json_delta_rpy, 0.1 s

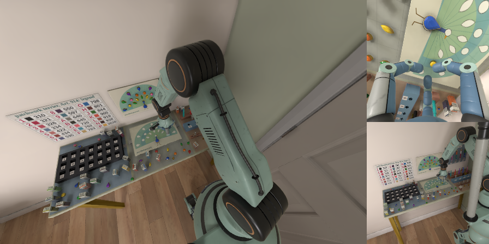R 474 99 855, 1 0 -100, 99 -17 1, 22, tips 0 -19 133, 17 9 133, -16 9 132. Base. Camera 38 179 1532, 54 -25 -81, -42 -91 0

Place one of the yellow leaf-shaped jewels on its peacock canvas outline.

{"arm": {"position": {"x": -14.2, "y": 4.9, "z": 4.1}, "rotation": {"roll": 0.2, "pitch": 0.3, "yaw": 2.8}}}
